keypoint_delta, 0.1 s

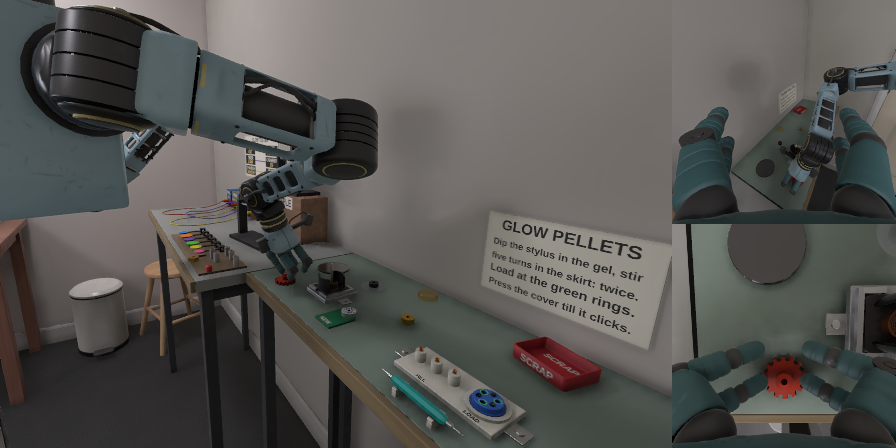R -92 305 774, 29 94 19, 54 0 -84, 32, tips 19 -24 109, 19 24 110, -19 24 109, -19 -24 109. L -223 -64 864, 88 12 -45, -46 4 -89, 112, tips 19 66 131, 19 -66 131, -19 -66 131, -19 66 131. Base. Camera 316, 0 22 97, 100 -2 0

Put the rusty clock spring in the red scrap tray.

R500491500498501504503501496t500500500i500501500m500501500r500499500 L500500500 B500500500
